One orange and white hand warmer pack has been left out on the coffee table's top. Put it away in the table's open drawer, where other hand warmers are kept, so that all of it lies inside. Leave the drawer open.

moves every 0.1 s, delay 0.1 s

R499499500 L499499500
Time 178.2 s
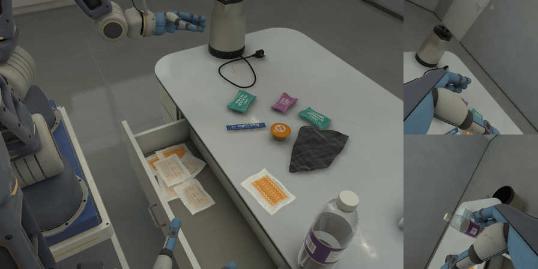C545 R501616305557491582578536450081t513490603i518589604m503590605r489590602e446536302 L499601448596509474477473406081t513510603i518411604m503411605r489410602e412524411

hold
Ri501500500r500491501
Rm501500500r500464495
Ri502500500m502500500r502447473
Rr502457456
Rr502481464
Rr501496481
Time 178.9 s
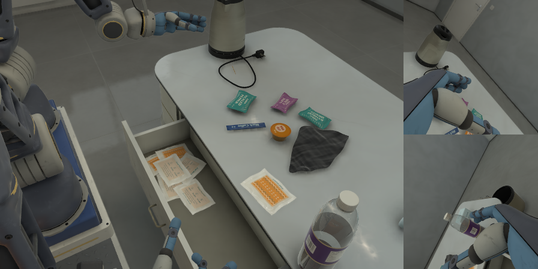C545 R501616305557491582578536450081t513490603i520589604m505590605r491537577e446536302 L499601448596509474477473406081t513510603i518411604m503411605r489410602e412524411

hold
Rt500501500i500499500m500499500r500500495
R501499501499500501500t500512501i500486501m500488500
R502498502498500503500t500512501
R505496505497499505500t500507501i500494500m500488500
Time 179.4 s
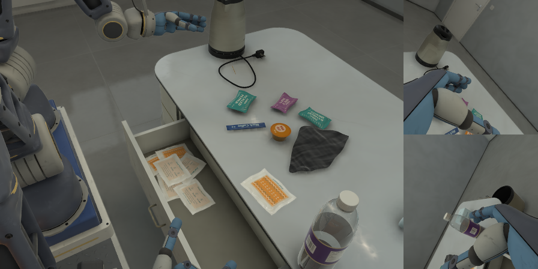C545 R502616305557492582578536449080t513493604i520584605m505586605r492534556e446536303 L499601448596509474477473406081t513510603i518411604m503411605r489410602e412524411

R509495508495499508500t500505500i500497500m500495500
R513495512492499512500t500506500i500497500m500498500
R515496515491499514500t501520499i499490500m500493499r500500498
R516496516491499514500t500508500i500496500m500495499r500500499
R515496518490499514500t500496500i500502500m500501500r500500501
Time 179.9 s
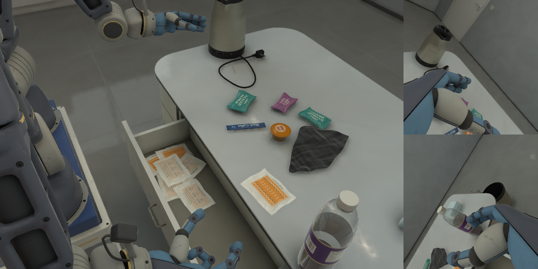C545 R507615311555512583572544446053t513508605i520572605m505574605r491534555e443528317 L499601448596509474477473406081t513510603i518411604m503411605r489410602e412524411

R515496519490500514500r500500501
R515497520490500513500
R515498521489501513500m500501500
R514499523488501513500
R514502525488501512500
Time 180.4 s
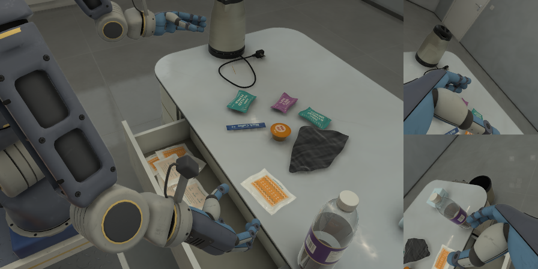C545 R516615322548541578559550437058t513504605i520574605m505575605r491534555e436522334 L499601448596509474477473406081t513510603i518411604m503411605r489410602e412524411

R515505527487502511500
R515507527487502509500
R513510527487502507500
R511513526488503505500
R509513522490502502500
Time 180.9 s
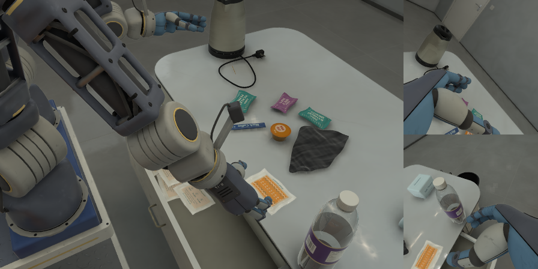C545 R524619336539567563548543424058t513504605i520574605m505575605r491534555e435521342 L499601448596509474477473406081t513510603i518411604m503411605r489410602e412524411

R507513519492502500500e514503495
R506514518493501499500
R506515517493501499500
R507524523491501497500
R507534528489500494500
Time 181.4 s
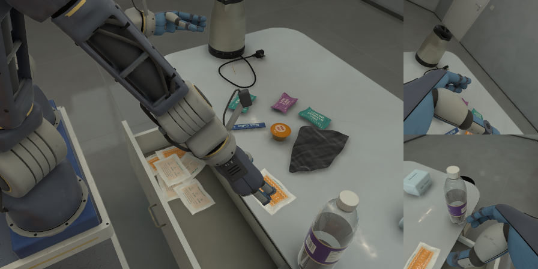C545 R529628347541577550546530416058t513504605i520574605m505575605r491534555e444523340 L499601448596509474477473406081t513510603i518411604m503411605r489410602e412524411

R506539529490499491500
R505541527491498489500
R502544524492497487500
R500544522494496485500e571558505
R497541518496495486500
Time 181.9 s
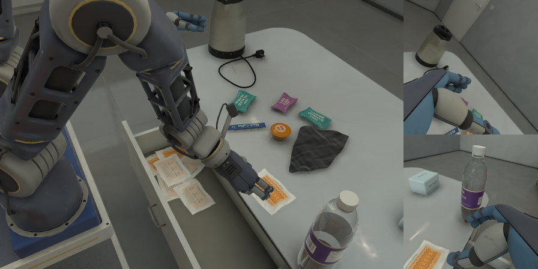C545 R532650362553576537551506414058t513504605i520574605m505575605r491534555e477540338 L499601448596509474477473406081t513510603i518411604m503411605r489410602e412524411

R494535514497495487500
R494525509497497490500
R496516505498498494500
R498507502499499497500
hold
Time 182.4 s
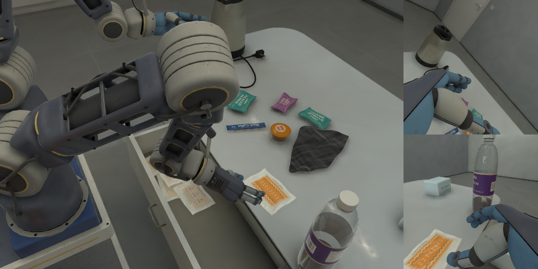C545 R530667369565566538557491418058t513504605i520574605m505575605r491534555e500567344 L499601448596509474477473406081t513510603i518411604m503411605r489410602e412524411

R499499500500500499500
hold
hold
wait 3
R499498499
hold
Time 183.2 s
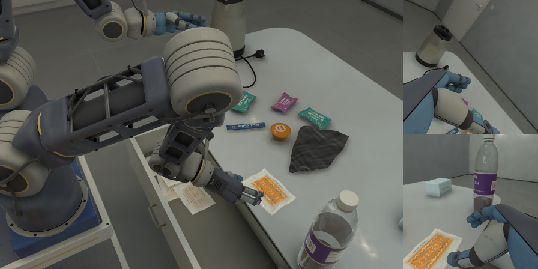C545 R530667370565566538557490419058t513504605i520574605m505575605r491534555e501568345 L499601448596509474477473406081t513510603i518411604m503411605r489410602e412524411

hold
hold
R504502503
R509507507
R516513513501500500500
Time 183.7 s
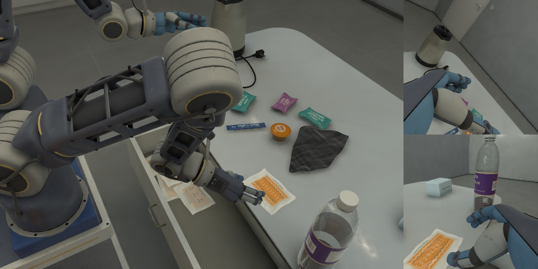C545 R531668371565566538557490419058t513504605i520574605m505575605r491534555e501568345 L499601448596509474477473406081t513510603i518411604m503411605r489410602e412524411

R522517517
R525521519e510523509
R525523520500500501500e510525509
R517522514
R508519507
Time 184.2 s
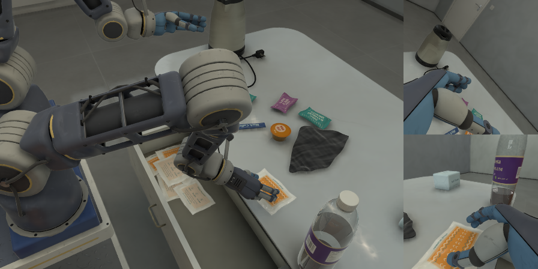C545 R544680380565566538557491419058t513504605i520574605m505575605r491534555e506579350 L499601448596509474477473406081t513510603i518411604m503411605r489410602e412524411

R503515503
R501510500
R500505499
hold
R499501500t497500500
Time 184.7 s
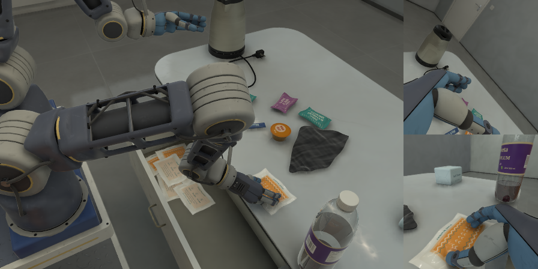C545 R545686381565566538557491419058t515504605i520574605m506574605r491534555e508586352 L499601448596509474477473406081t513510603i518411604m503411605r489410602e412524411

hold
Rm499500501
Rt496499500
Rt497511500i500489500m499488501
Rt498511500
Ri500489500m499488500
Rt499509499i500488500m499501499
Rt499505499i500497499m499495498
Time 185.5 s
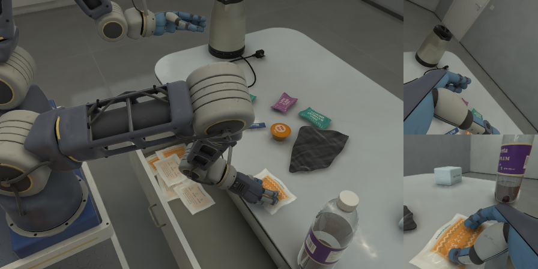C545 R545685381565566538557490418045t514510605i520562606m506571606r491534555e508586352 L499601448596509474477473406081t513510603i518411604m503411605r489410602e412524411

Rt500524495i499490497m499484496r500500498
Rt502539486i498483494m498474493
Rt503541482i498481493m498473492r500500498
Rt503529485i498483494m498478493r500500498
Rt502519490i498484495m499486496r500500498
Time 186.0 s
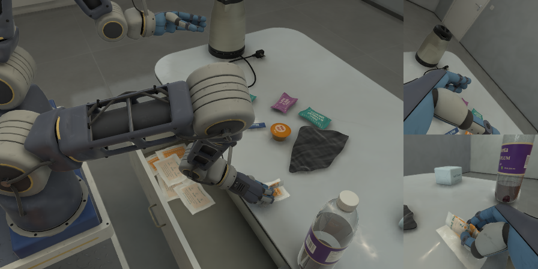C545 R545686381565566538557490419000t515538598i518548602m505551600r491534553e508586352 L499601448596509474477473406081t513510603i518411604m503411605r489410602e412524411

Rt502519489i498482493m500489497r500500498
Rt503519489i500480492m500489497r500500498
Rt502516491i500481492m500491497r500500498
Rt500514493i497481493m500492498r500501498
R498501500t499511496i498483494m501495499r500501498
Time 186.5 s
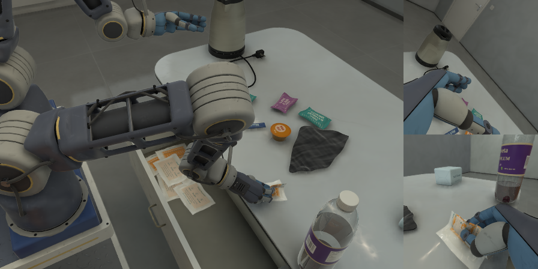C545 R545685381565566538557490419000t517540598i520549605m504544600r491534550e508586352 L499601448596509474477473406081t513510603i518411604m503411605r489410602e412524411

R498499500t498508498i495485495m501497500r500501498
R499498501501500500500t497507499i493487496m500497500r500501498
R499498501t497505499
R499494500m500496499r500501499
R500489499t498506498
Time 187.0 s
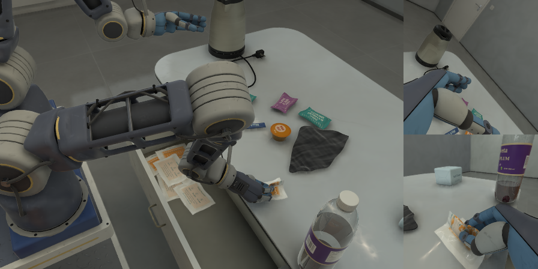C545 R545685382565566538557491419000t516538601i521548606m505545603r491536547e508586352 L499601448596509474477473406081t513510603i518411604m503411605r489410602e412524411

R498481498
R495474497i497488496
R492470495
R489470493t500507498e488472491
R489475494e489478492
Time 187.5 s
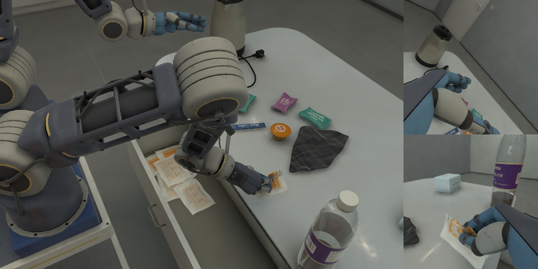C545 R542672380565566539557491419000t514536602i520545606m505546604r491536547e504575350 L499601448596509474477473406081t513510603i518411604m503411605r489410602e412524411

R492483495
R496490498t501509497
R498496499
hold
hold
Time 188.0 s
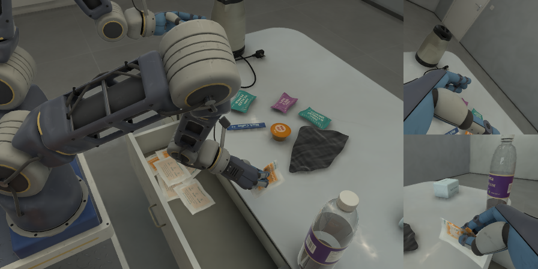C545 R539666378565566538557491418000t513534603i520543606m505545604r491536547e500567348 L499601448596509474477473406081t513510603i518411604m503411605r489410602e412524411

hold
R496499498500503500500
R491499497501505500500
R486499496502509500500
R483499496503513500500
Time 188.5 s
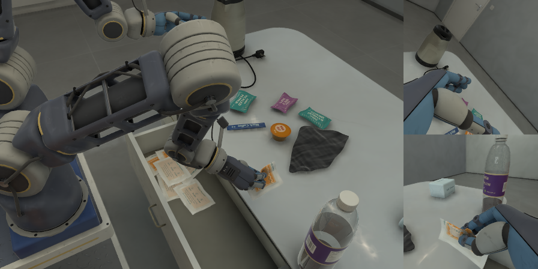C545 R537666377567565535552492415000t512534603i520543605m505545604r491536547e500567348 L499601448596509474477473406081t513510603i518411604m503411605r489410602e412524411

R482499496503515500500
R482499495503517500500
R483500495504518500500e504508506
R484499496504518500500e504508504
R485499496504518500500e503507504
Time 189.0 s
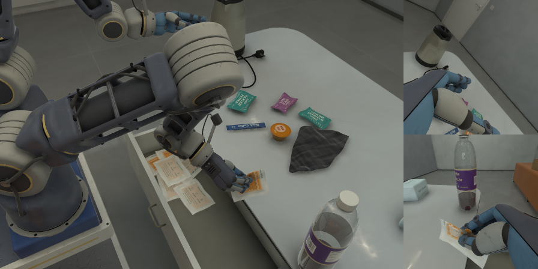C545 R528666374575564517524498403000t512534603i520542605m505545604r491536547e502570353 L499601448596509474477473406081t513510603i518411604m503411605r489410602e412524411

R485500497504518500500e503507505
R485501497503518500500e504508504
R486502496503518500500
R486502496504518500500
R486503496504517500500
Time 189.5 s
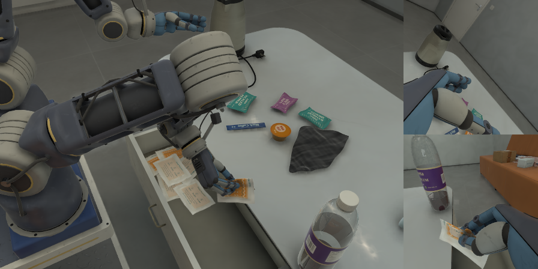C545 R520667371577563495489505401000t512534603i520542605m505545604r491536547e504574355 L499601448596509474477473406081t513510603i518411604m503411605r489410602e412524411

R486505496504517501500
R486507496504518501500
R486510496504518500500e506515497
R486514495503517500500
R489525495502513500500
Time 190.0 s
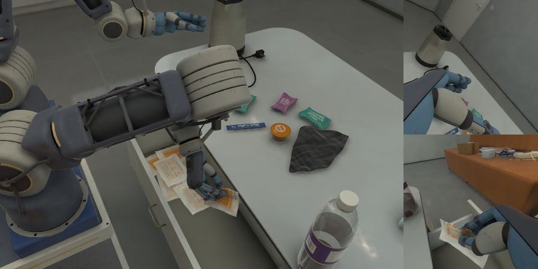C545 R512672368571565474456512411000t512534603i520542605m505545604r491536547e506579354 L499601448596509474477473406081t513510603i518411604m503411605r489410602e412524411

R492537496502508500500
R497545496501504500500e509541506
R501549497e508545506
R502551497e506545506
R502550498e503543507
